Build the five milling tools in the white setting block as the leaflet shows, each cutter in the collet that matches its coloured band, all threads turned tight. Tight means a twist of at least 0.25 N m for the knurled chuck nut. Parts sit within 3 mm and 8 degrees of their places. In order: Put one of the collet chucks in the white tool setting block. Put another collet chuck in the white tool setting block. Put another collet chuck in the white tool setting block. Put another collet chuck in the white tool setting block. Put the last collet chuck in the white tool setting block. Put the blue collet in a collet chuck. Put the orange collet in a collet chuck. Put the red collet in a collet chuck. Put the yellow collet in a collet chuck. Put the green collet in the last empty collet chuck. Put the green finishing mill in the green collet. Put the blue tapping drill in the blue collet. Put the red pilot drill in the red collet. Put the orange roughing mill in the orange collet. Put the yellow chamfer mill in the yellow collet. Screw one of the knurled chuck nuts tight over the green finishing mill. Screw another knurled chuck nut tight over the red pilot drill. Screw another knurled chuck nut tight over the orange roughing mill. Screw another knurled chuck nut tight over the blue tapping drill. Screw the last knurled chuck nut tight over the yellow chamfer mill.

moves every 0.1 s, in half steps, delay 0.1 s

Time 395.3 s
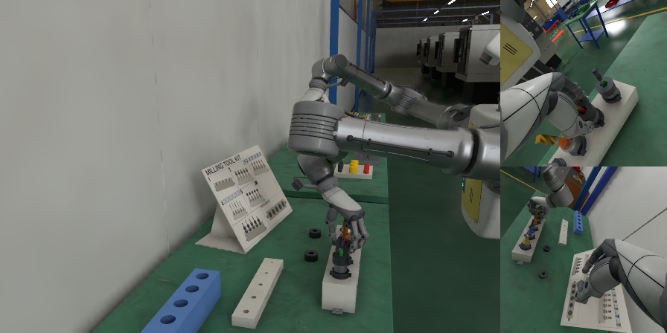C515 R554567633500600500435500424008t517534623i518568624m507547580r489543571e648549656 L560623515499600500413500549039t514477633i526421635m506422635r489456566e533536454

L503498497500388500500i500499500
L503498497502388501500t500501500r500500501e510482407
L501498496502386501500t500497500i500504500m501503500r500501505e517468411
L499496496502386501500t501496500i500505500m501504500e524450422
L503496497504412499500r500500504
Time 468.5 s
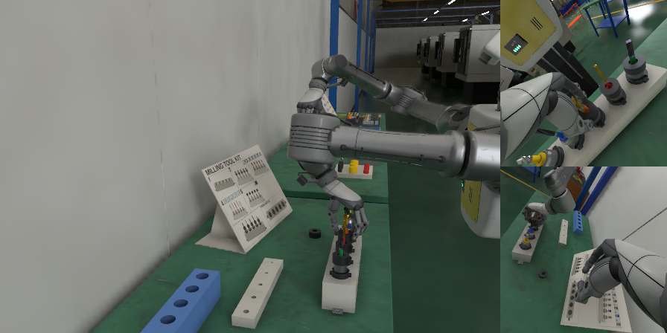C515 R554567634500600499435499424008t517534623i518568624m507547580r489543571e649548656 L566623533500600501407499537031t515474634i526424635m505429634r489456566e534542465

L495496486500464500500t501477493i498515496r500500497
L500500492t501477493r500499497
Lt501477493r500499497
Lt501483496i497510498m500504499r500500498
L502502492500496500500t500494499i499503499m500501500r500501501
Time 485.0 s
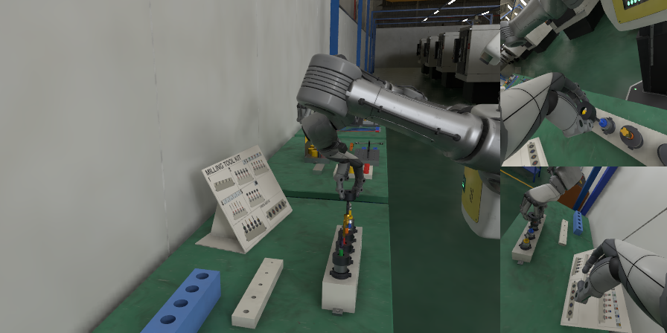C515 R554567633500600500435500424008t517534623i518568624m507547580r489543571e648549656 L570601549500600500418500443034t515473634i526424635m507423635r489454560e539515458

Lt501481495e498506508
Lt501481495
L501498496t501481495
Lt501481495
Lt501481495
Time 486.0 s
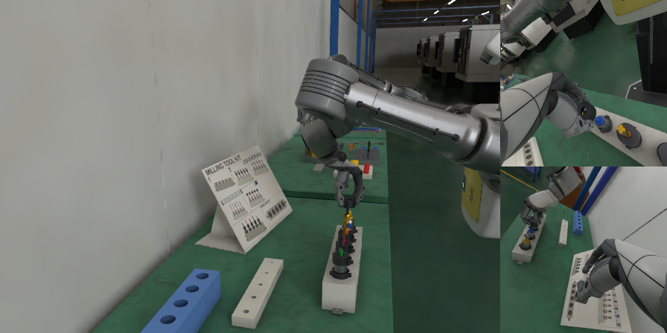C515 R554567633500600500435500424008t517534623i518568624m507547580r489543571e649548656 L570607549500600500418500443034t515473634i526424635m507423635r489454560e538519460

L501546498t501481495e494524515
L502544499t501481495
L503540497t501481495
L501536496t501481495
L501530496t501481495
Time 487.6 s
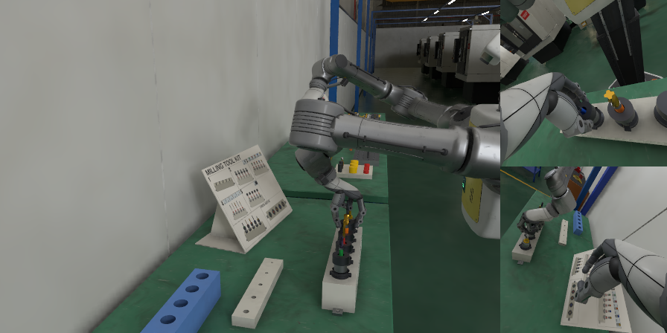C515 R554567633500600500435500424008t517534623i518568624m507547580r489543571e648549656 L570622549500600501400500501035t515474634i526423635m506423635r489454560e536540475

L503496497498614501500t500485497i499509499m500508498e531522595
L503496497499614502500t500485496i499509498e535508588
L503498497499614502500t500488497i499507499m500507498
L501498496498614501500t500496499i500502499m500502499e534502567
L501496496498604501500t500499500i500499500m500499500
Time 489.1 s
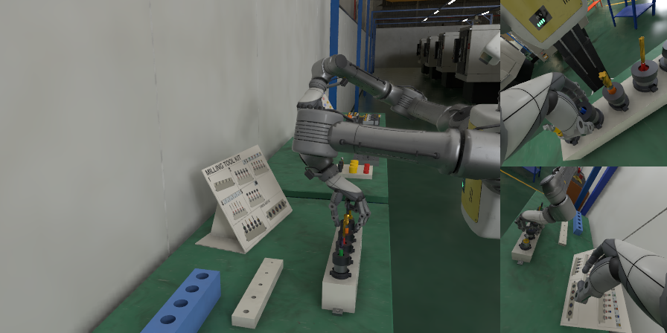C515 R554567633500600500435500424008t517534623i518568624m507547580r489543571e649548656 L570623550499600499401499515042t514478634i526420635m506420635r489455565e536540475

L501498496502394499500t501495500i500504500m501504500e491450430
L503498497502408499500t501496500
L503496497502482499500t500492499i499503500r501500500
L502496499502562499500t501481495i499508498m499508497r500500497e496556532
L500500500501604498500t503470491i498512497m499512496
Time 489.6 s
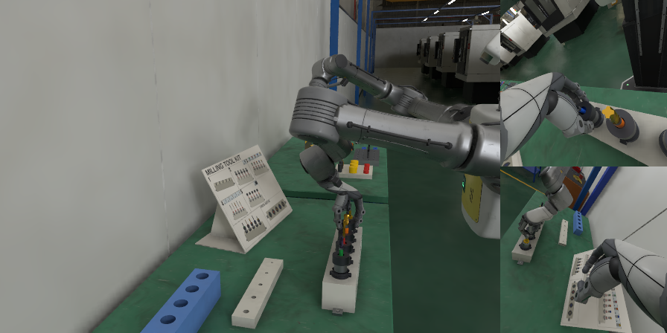C515 R554566633500600500435500424008t517534623i518568624m507547580r489543571e649549656 L570623549499600499407499462036t514476634i525423635m507423635r490457571e535536467

L502498501500614500500t502475493i499511497m499511496r500500497e516552591
L504498499500614500500t502477494i499512498r500500497
L505498497499614502500t501480495m500511497r500500497e532520593
L505498497499614502500t501482495i499511498m500509497r500500497e536512592
L503498497499614502500t501486497i499507498m500506498e536502577
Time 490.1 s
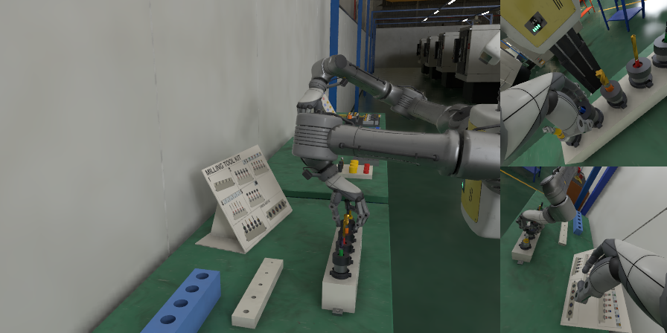C515 R554567633500600500435500424008t517534623i518568624m507547580r489543571e648549656 L570623549500600501419499559034t515474634i526424635m506424635r489457566e541544489

L503498497499614502500t500495499i500502499m500502499r500500501
L503498497499600502500t500499500i500499500m500499500e533478556
L503498497498522501500t500500499i500499500m500499500e520468528
L503498497498440501500i500499500m500499500
L499498498500396500500t500500499i500498500m500498500
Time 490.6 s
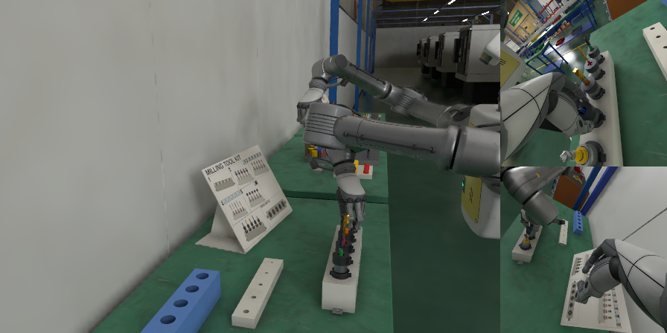C515 R554567633500600500435500424008t517534623i518568624m507547580r489543571e648548656 L570623550500600500466500594038t514476634i526422635m506423635r489457566e545541497

L497498495500388500500t500501500i500497500m500497500
L499498496500386500500i500497500m500498500e467500427
L503498497502386501500i500499500
L503496497502386499500t500502500r500500501e471482412
L503496497502386499500t500499500i500501500m501501500r500500505e479468414
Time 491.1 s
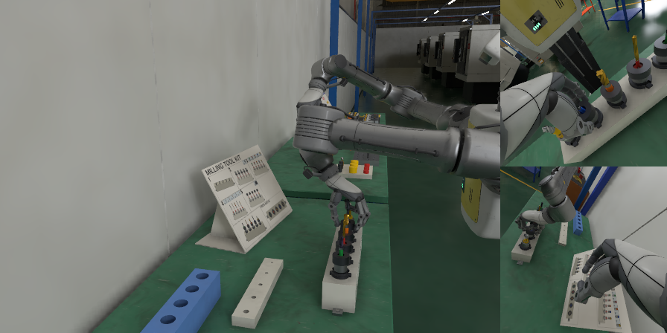C515 R554567633500600500435500424008t517534623i518568624m507547580r489543571e649548656 L570623549499600499402499521042t514477634i526419635m506420635r489457566e537539477

L501498498502386499500t501496500i500504500m501504500e491444423
L501498496502402499500t501496500i500504500
L503496497502478499500i500504500m500503500
L503496497502560499500t500493499i499502500m499504499e493556525
L500500500501602498500t502480495i498508498m499509497r500500497
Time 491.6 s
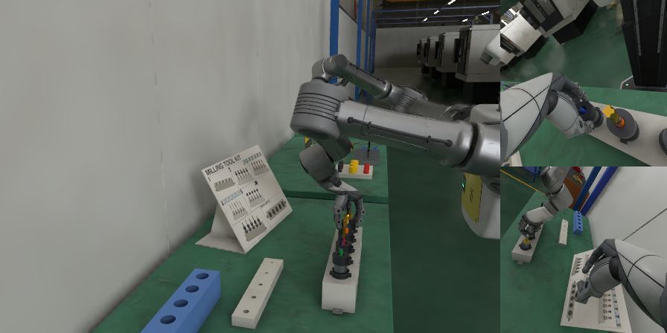C515 R554566633500600500435500424008t517534623i518568624m507547580r489543571e649549656 L570623549499600499407499463037t514477634i526423635m507423635r489457571e536534468

L502500501500612500500t503469490i498514496m499514495e513556584
L502498499500614500500t502473492m500513496r500500497e525534595
L505498497499614502500t502475493i499515497m500514496r500500497
L505498497499614502500t501476493i499514497m500513496r500500497e535514588
L503498497498614501500t501482495i499510498m500509497
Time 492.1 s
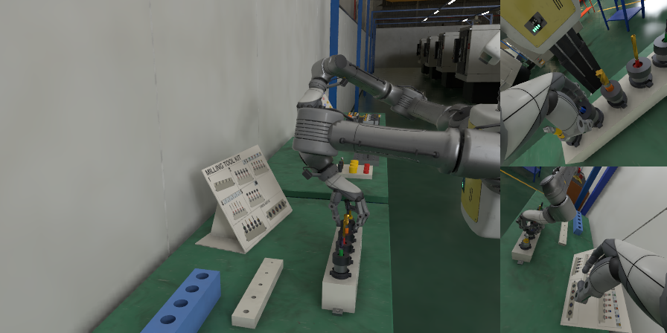C515 R554567633500600500435500424008t517534623i518568624m507547580r489543571e649548656 L570623550500600501419499559033t515474634i526424635m506424635r489457567e541543489

L501498496498614501500t500493498i499503499m500502499r500500501e536500569
L501498496499600502500t500499500i500499500m500499500r500500502
L501498496499522502500t500499500i500499500m500499500
L501498496499438502500t500500499i500499500m500499500r500500501e489506485
L499498496500396500500t500500499i500498500m500499500
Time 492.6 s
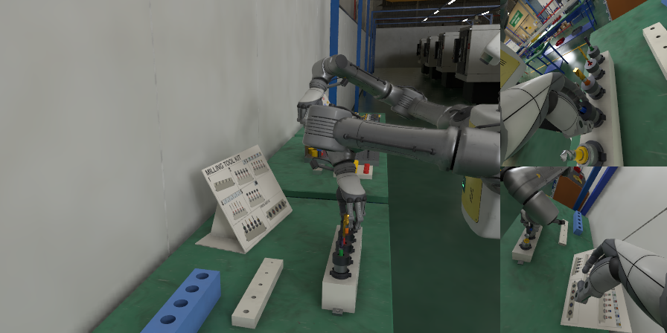C515 R554567633500600500435500424008t517534623i518568624m507547580r489543571e648548656 L570623550500600500466500594037t514476634i526422635m506423635r489457567e544543496

L499498496500388500500t500501500i500497500m500498500e471498443
L501498496500386500500
L503498497500386500500i499500500e469492420
L503498497501384498500i500502500e473478412
L502496499502384499500i500501500m501501500r500500504
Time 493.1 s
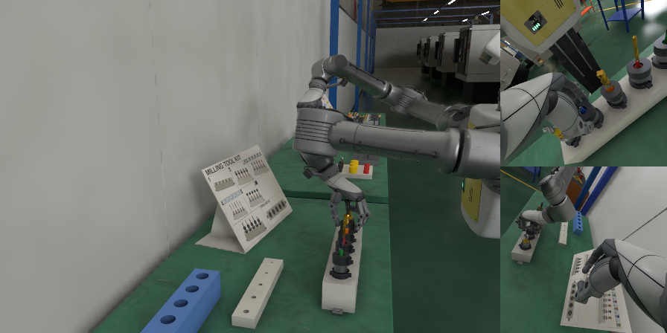C515 R554567633500600500435500424008t517534623i518568624m507547580r489543571e649549656 L570623549499600499402499521041t514477634i525420635m506421635r489457568e537540477

L501496498502386499500t500501500i500504500m501504500e490448421
L501498496502394499500t500497500i500501500m500501500r500500503
L503496497502432499500t501486497i499506499m500506498r500500498
L505494497502474499500t502473493i499512497m499512496r500500497
L502498499t503467489i498516496m499516494r500500497
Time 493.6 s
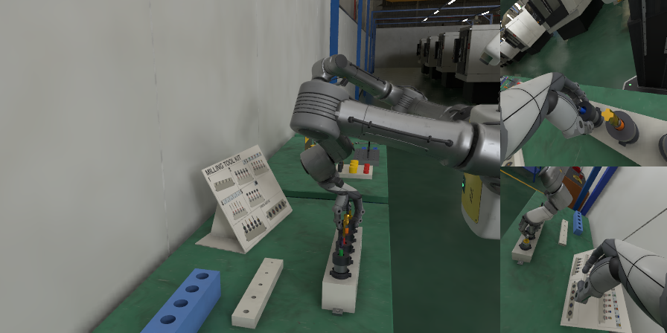C515 R554566633500600500435500424008t517534623i518568624m507547580r489543571e649549656 L570623549500600499418499443036t514475634i525423635m507423635r489457570e537527465

Lt503469490m499514495r500500497
L502496499502502501500t502471491i498514497m500513496r500500497
L502498499502536501500t502475492i499513497m500512496r500500497e492540514
L502498499500580500500t501477494i499511498m500510497r500500497
L502498499500606500500t501482495i499509498m500508497r500499497e498580564
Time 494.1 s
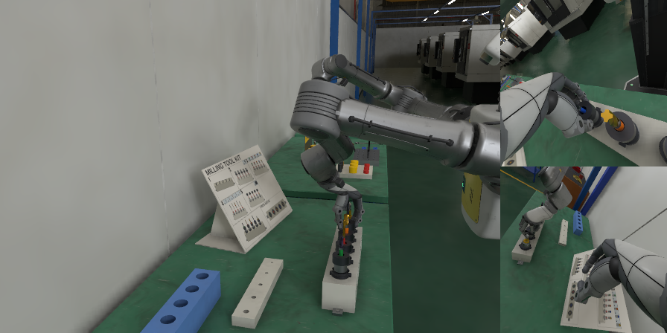C515 R554566633500600500435500424008t517534623i518568624m507547580r489543571e649548656 L570623549500600500409499458034t515474633i526424635m506424635r489457565e535534467

L502498499500612500500t500485497i499507499m500507499r500499497e513556586
L502498499500614500500t500488498i499506499m500505499r500499497
L503498497498614501500t500489498r500499498e531524595
L503498497498614501500t500490498i499506499
L503498497499614502500t500492498i499504499m501504498r500499499e537504582
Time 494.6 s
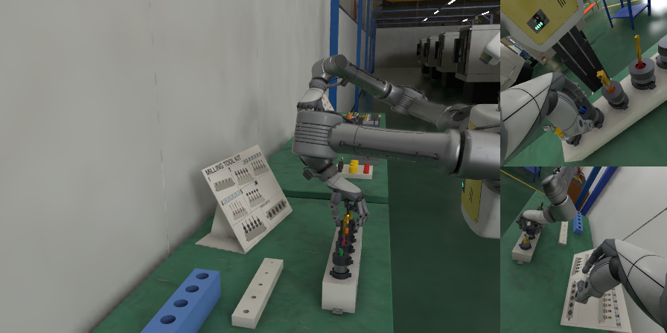C515 R554567633500600500435500424008t517534623i518568624m507547580r489543571e649548656 L570623550500600501417500555035t515474634i526423635m506423635r489455561e541544488

L503498497499614502500t500496500i500502500m500502500
L501498496499608502500t500499500i500499500m500499500r500501500e531498558
L501498496498540501500t500501500r500501501
L501498496499452502500i500499500m500499500
L501500496499400502500i500499500m500499500e478508459
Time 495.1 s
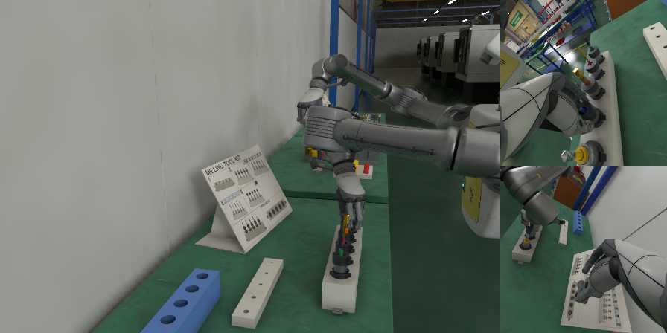C515 R554567633500600500435500424008t517534623i518568624m507547580r489543571e648548656 L570623550500600500469500595038t514476634i526422635m506422635r489455561e544544496

L499498496500388500500t500501500i500498500m500497500e473498445
L501498496500386500500t500502500i500497500
L502496499501386498500i500498500e469494422
L502496499502386499500t500502500r500501504
L501498496502386501500t500498500i500501500m501501500r500501510e477470412
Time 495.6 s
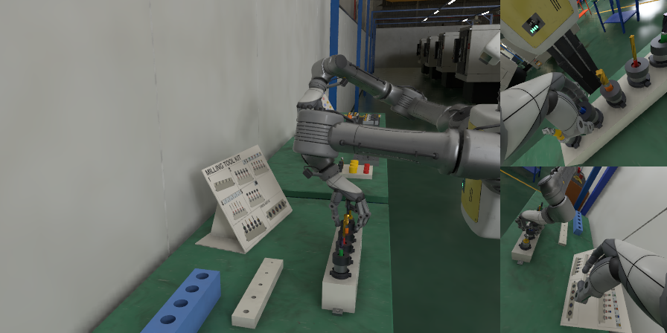C515 R554567633500600500435500424008t517534623i518568624m507547580r489543571e649548656 L570623550499600499403499525043t514478634i526419636m506419635r489455562e537541477

L501498496502386499500t501495500i500505500m501505500e487450416
L501496496502392499500
L503496497502460499500t500494499m500503499r500500501
L503498497502548499500t501485497i499507499m499506498r500500497e496546524
L500500500501598498500t502477494i499510498m499510497
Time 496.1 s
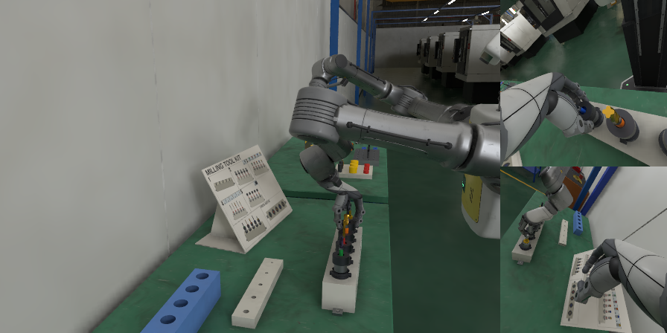C515 R554566633500600500435500424008t517534623i518568624m507547580r489543571e649548656 L570623549499600499408499460037t514475634i526423636m507423635r489457571e535535467

L502498501501612498500t502480495i499509498m500508498r500500497e513554584
L504498499500614500500t501482496i499510498m500509498r500500497
L504498499499614502500t501485497i498509498r500500497e531526597
L505498497499614502500t501487497i499508498m500507498r500500497e535512590
L503498497498614501500t500490498i499506499m500505499
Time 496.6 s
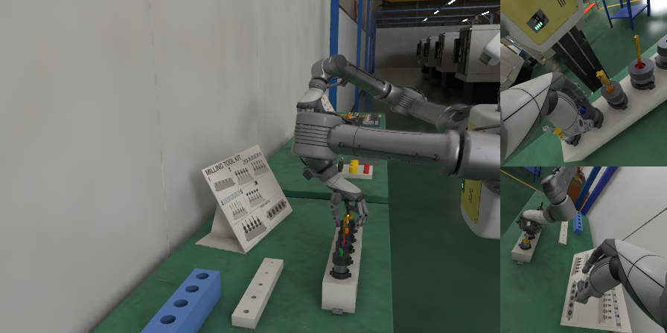C515 R554567633500600500435500424008t517534623i518568624m507547580r489543571e648548656 L570623549500600501417499555034t515474634i526423636m506423635r489456566e540544488

L503498497498614501500t500495499i500502499m500502499r500499500e535502571
L502498499499608502500t500499500i500499500m500499500r500500502e533482556
L503498497499540502500t500499500i500499500e523466533
L503496497499454502500t500500499i500499500m500499500
L501496496499402502500t500500499i500499500m500499500
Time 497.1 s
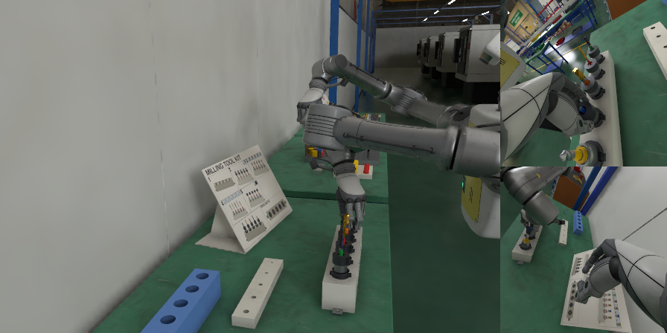C515 R554567633500600500435500424008t517534623i518568624m507547580r489543571e648548656 L570623550500600500469499595037t514476634i526422636m506422635r489456566e545540497

L497500495500388500500t500501500i500497500m500497500
L499500496501386498500t500502500i500497500m500497500e467504429
L501498496501386498500m500498500
L503496497500386500500t500502500e472482416
L503496497502386501500t500499500i499502500m500501500r500500505
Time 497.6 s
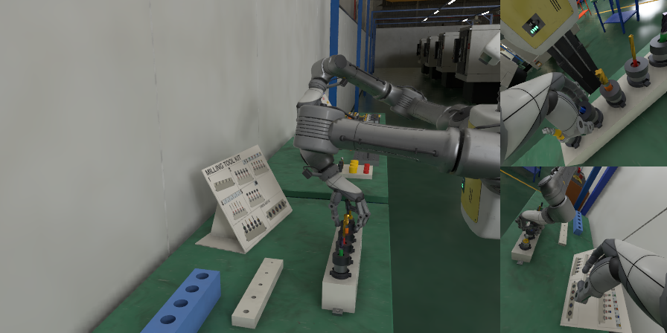C515 R554567633500600500435500424008t517534623i518568624m507547580r489543571e648549656 L570623549499600499403499525043t514478634i526419635m506419635r489456567e537539478

L503496497502386499500t501496500i499505500m500505500e488450420
L501498496502392499500
L501496498502460499500t500498500i500501500m500501500r500500501
L502498499502548499500t501488498i499505499m500505498r500500498e494548517
L501500498502598499500t502476494i499511497m500511496r500500497e499572560
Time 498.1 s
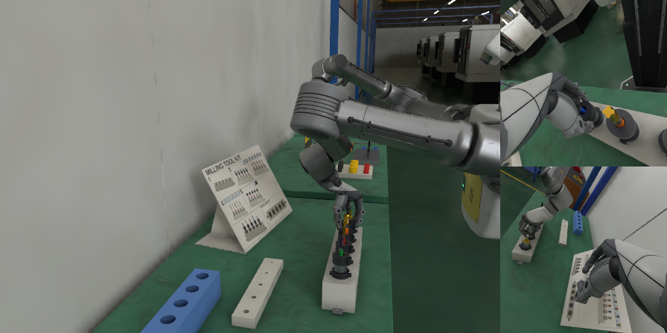C515 R554566633500600500435500424008t517534623i518568624m507547580r489543571e649548656 L570623549499600499409499459038t514477634i525422636m506422636r489457571e536533468

L502500501500612500500t502472492i499513497m500512496r500500497
L504498499500614500500t502477493i499512497m500511496r500500497e522542590
L505498497500616500500t501478494i499514497m500512497r500500497e531524595
L503498497499616502500t501480495i499512498m500511497r500500497
L503498497499614502500t501484496i499510498m500508498e536506577
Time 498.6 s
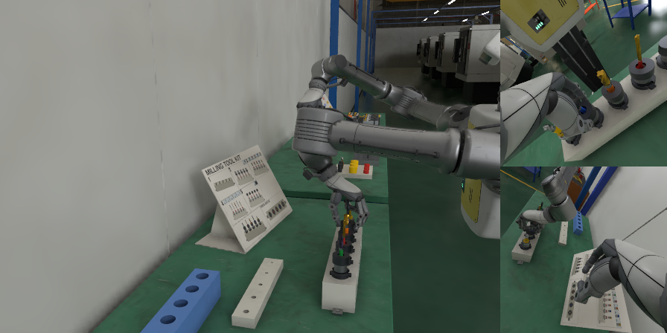C515 R554567633500600500435500424008t517534623i518568624m507547580r489543571e648548656 L570623550500600501417500556034t515473634i526423635m507424635r489456566e541543489

L501498496499614502500t500493498i499504499m500503499r500499500
L501498496499608502500t500499500i500499500m500499500r500500502e530496553
L501498496497540503500t500499500
L501498496497452503500t500499500i500499500m500499500
L501498496500400500500t500500499i500499500m500499500e477508461
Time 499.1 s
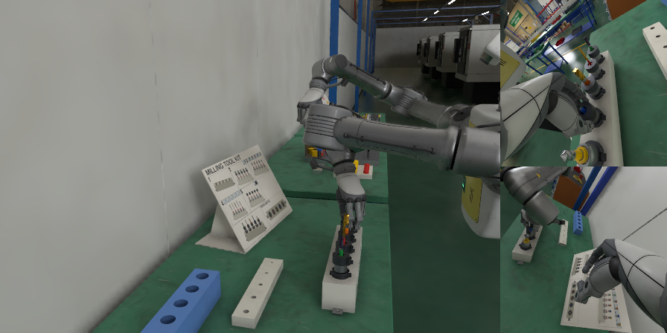C515 R554567633500600500435500424008t517534623i518568624m507547580r489543571e648549655 L570623550500600500469500595037t514476634i526422635m507422635r489456567e545543496

L499500496502388501500t500501500i500497500m500497500
L499498496500386500500m500498500e469496430
L503498497501386498500t500501500
L503496497502386499500i500501500e471482414
L503498497502386501500t500499500m500501500r500500504
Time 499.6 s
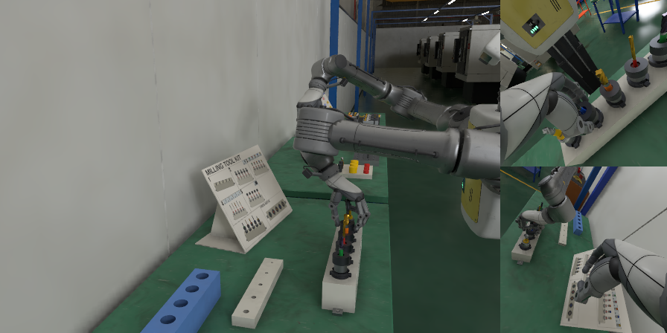C515 R554567633500600500435500424008t517534623i518568624m507547580r489543571e649548656 L570623549499600499403499525041t514477634i526419635m507420635r489456567e537540478

L501496498502386499500t501496500i500505500m500505500e488450420
L502496499502390499500t500495499i499503499m500503499r500500503
L503496497502458499500t501483497i499508499m500507498r500500498
L505496497502546499500t502474492i498511497m499511496r500500497e495546519
L502498499501598498500t502472492i499512497m499512496r500500497e499574558
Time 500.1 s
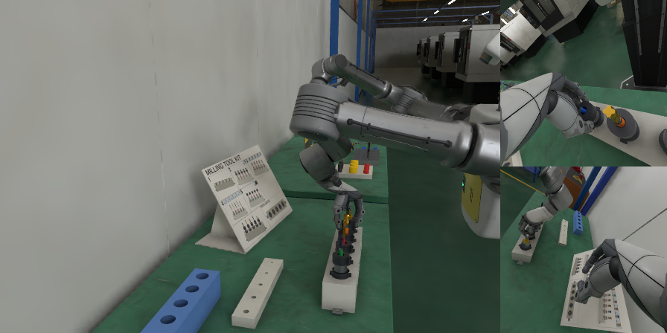C515 R554566633500600500435500424008t517534623i518568624m507547580r489543571e649549656 L570623549499600499409499459035t514475634i525423635m507423635r489457570e535534468

L502498499501612498500t502474492i499513497m500513496r500500497e511560584
L503498497500614500500t502476493m500512496r500500497e522542592
L505498497500614500500t501479495i499512498m500511497r500500497e531522595
L503498495498614501500t501481495i499511498m500510497r500499497
L503498497498614501500t501484496i499508498m500508498e537506580
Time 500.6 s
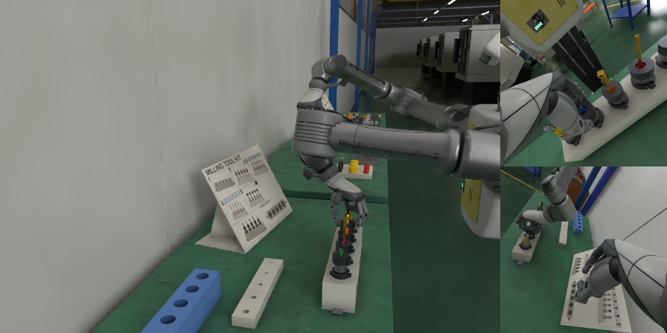C515 R554567633500600500435500424008t517534623i518568624m507547580r489543571e648549656 L570623550500600501417500556034t515474634i526424635m506424635r489456565e541544488

L501498496499612502500t500493498i500503499m500503499r500501500
L501498496499606502500t500499500i500499500m500499500r500501502e528498551
L501496496499540502500t500500499i500499500
L501498496499452502500t500499500i500499500m500499500e494504492
L499500496499400502500t500499500i500499500m500499500
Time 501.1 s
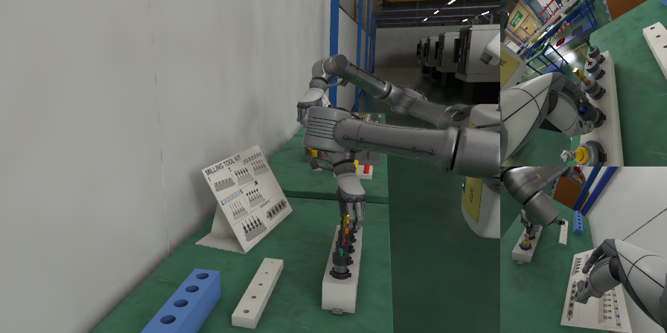C515 R554567633500600500435500424008t517534623i518568624m507547580r489543571e648549655 L570623550500600500470500595038t514476634i526422635m507422635r489457565e545543496

L499498496500386500500t500501500i500497500m500497500e471504445
L501498496500386500500
L503496497500386500500i500499500e469490420
L502496499502384499500t500501500r500500501e471480412
L502496499502384499500t500500501m500501500r500500506e477468412
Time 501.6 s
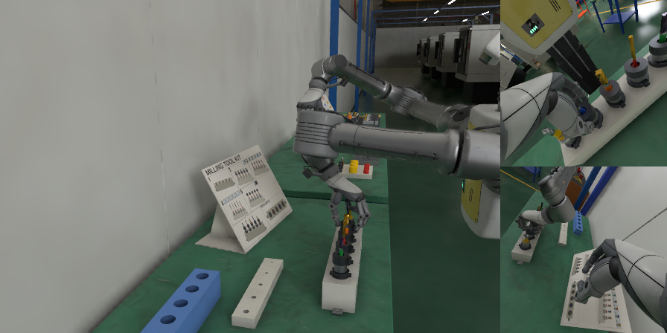C515 R554567633500600500435500424008t517534623i518568624m507547580r489543571e649548656 L570623549499600499403499525042t514477634i526420635m507420635r489457566e537541477

L501498498502386499500t501496500i500504500m500504500e487452416
L501498496502388499500i500504500m500505500
L503496497503422497500t500499500i500501500m500501500e506442462
L502494499503466497500t501491498i499503499m500504498r500500499
Lt502479495i498509498m500509497r500500497
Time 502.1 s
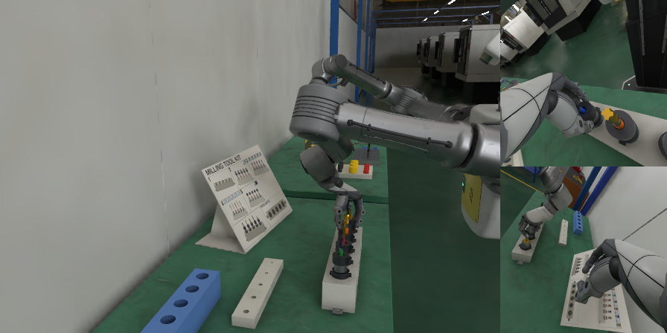C515 R554567633500600500435500424008t517534623i518568624m507547580r489543571e649549656 L570623549500600499417499444038t514476634i526422635m506422635r489457571e536527464

Lt503471491i498512497m500512496
L503498497502502501500t502474493m500510497r500500497
L503498497501532502500t502475493i499512498m500511497r500500497
L502498499499576502500t502477494m500510497r500500497e490576532
L502500499498604499500t501480494i499511498m500509497r500500497e499580568
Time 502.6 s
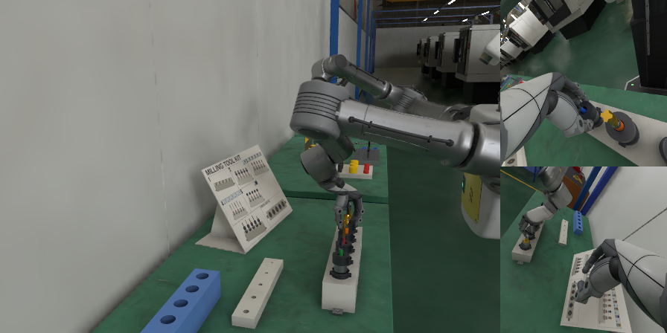C515 R554567633500600500435500424008t517534623i518568624m507547580r489543571e649549656 L570623549499600500410499457034t515473634i526423635m507424635r489457567e535534466

L502500499498612499500t501483495i499509498m500507498r500499497
L505498497500614500500t500486497i499507499m500506499r500499497e522542592
L503498497500614500500t500488497i499506499m500505499r500499497e530524592
L503498497499614502500t500488498
L503498497499614502500t500489498i499505499m500504499r500499498e537504582
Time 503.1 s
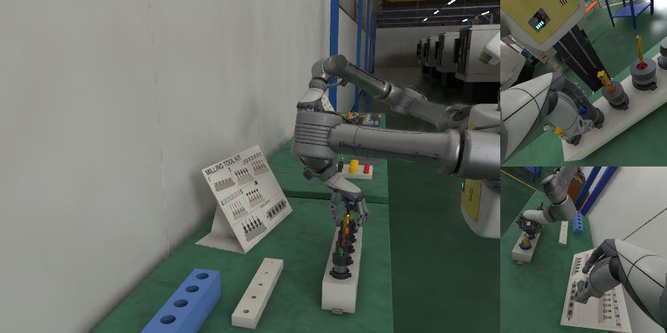C515 R554567633500600500435500424008t517534623i518568624m507547580r489543571e649548656 L570623550501600501416500554035t515474634i526423635m507424635r489455562e540545487

L501498496499614502500t500495499i500502499m500502499r500499500
L501498496499610504500t500499500i500499500m500499500r500500501e534486560
L501498496497548503500t500500499e525468538
L501498496498460501500t500500499i500499500m500499500r500501501e504476501
L501498496499424502500t500500499i500499500m500499500
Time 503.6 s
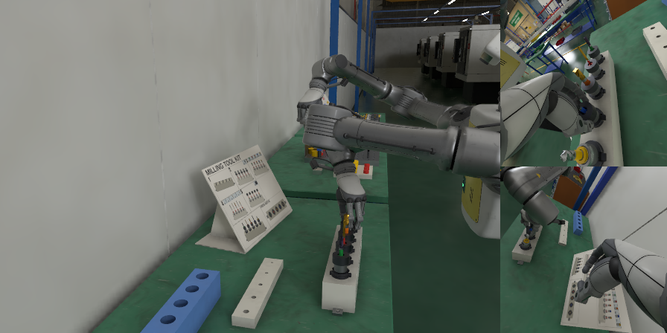C515 R554567633500600500435500424008t517534623i518568624m507547580r489543571e648548656 L570623550500600500471500596038t514476634i526422635m507423635r489455562e546540497

L499500496500438500500t500501500i500498500m500498500e482518473
L499498496500456500500t500501500m500497500
L503498497500462500500
L504498499502462501500m500499500
L502498499502460501500t500502500r500501503
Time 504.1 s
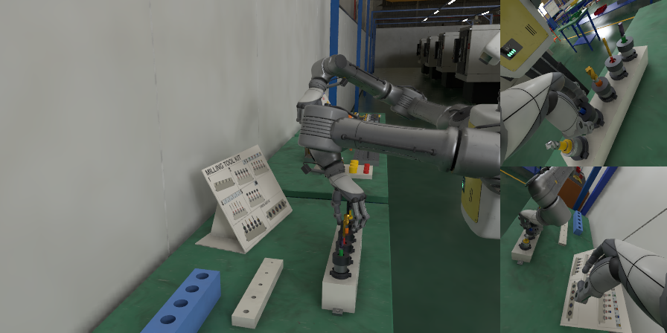C515 R554567633500600500435500424008t517534623i518568624m507547580r489543571e648548656 L570623549499600499429500571042t514477634i526420635m507419635r489456563e542542490

L501498496500440500500r500501506e483498461
L499498496500412500500r500501506e476492440
L499498496502394499500r500500505e473482421
L501498496502388499500r500500504
L501498496502386499500t500497500i500504500m500504500e488452420
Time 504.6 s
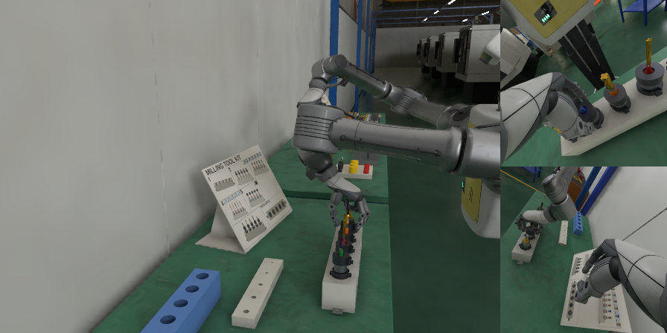C515 R554567633500600500435500424008t517534623i518568624m507547580r489543571e648548656 L570623549499600499400499506043t514479634i526420635m507419635r489457570e536537474

L503498497502390499500t501496500
L502496499502452499500i500504500m500504500
L502496499502542501500t500497500i500499500m500499500e494542515
L501500498500596500500t500492499i499504499m500504499r500500499e499570560
L501500498501612498500t502479495i499510498m500510497r500500497
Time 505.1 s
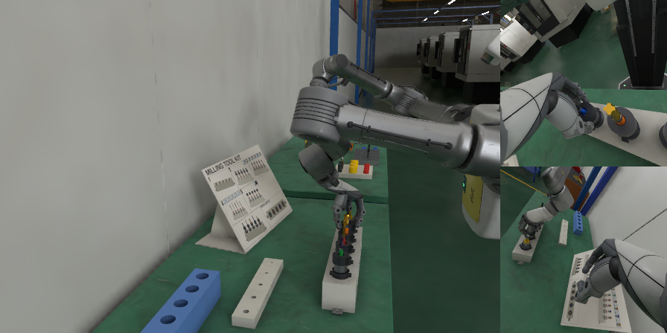C515 R554566633500600500435500424008t517534623i518568624m507547580r489543571e648549656 L570623549499600500403499475038t514476634i526422635m507422635r489457572e536536471

L502500499500614500500t503470490i498518495m500516494e522542592
L503498497499616502500t502473492i498516496m500515495r500500497
L505498497499616502500t502475492i498517496r500500497e536516594
L503498497498614501500t501478494i498513497m500512496
L501498496498614501500t501490498i499506499m500505499r500500499e536500569
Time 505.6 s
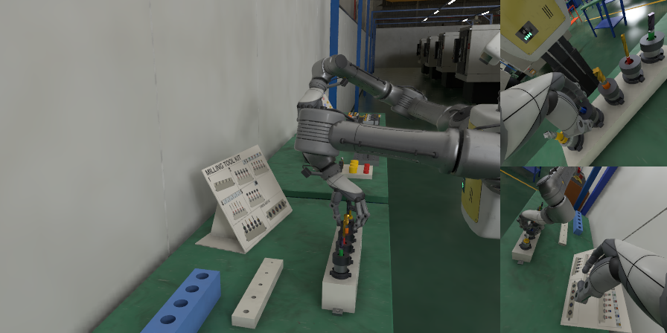C515 R554567633500600500435500424008t517534623i518568624m507547580r489543571e648548656 L570623550500600501428499570033t515474634i526425635m507424635r489457567e542543492

L501498496499612502500t500499500i500499500m500499500r500500502
L501498496499550502500t500500499i500499500m500499500
L501498496498460501500i500498500m500499500e496502493
L499498496500404500500t500500499m500499500
L501498498500388500500i500498500m500498500e473500445
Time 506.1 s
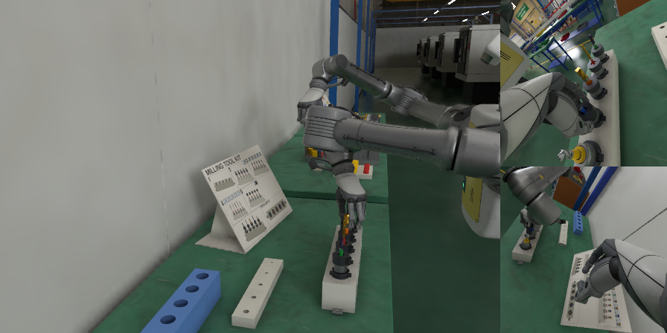C515 R554567633500600500435500424008t517534623i518568624m507547580r489543571e648548656 L570623549499600500454500589038t514476633i526422635m507422635r489457569e543543494

L501498496500386500500
L503498497500386500500i500499500e469494422
L503498497501386498500t500500501e471482412
L501498498502386499500t499503501i499500500r500500503
L501496498502386499500i499504500m500504500e486452418
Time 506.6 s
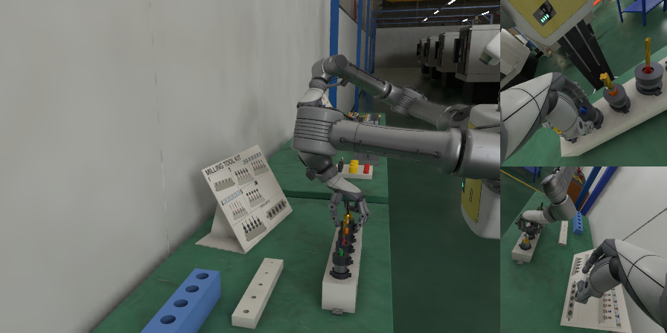C515 R554567633500600500435500424008t517534623i518568624m507547580r489543571e649548656 L570623549499600499400499507040t514477633i526421635m507421635r489457569e536538474

L503496497502388499500t500496500i499503500m500503500r500500502
L503496497502450499500t501483497i499508499m500507498r500499498
L502496499502540499500t503471492i499513497m500512496r500500497e496538515
L500498500501596498500t502473492i499512497r500500497
L502498501501612498500t502475493i499513497m500513496r500500497e510564581
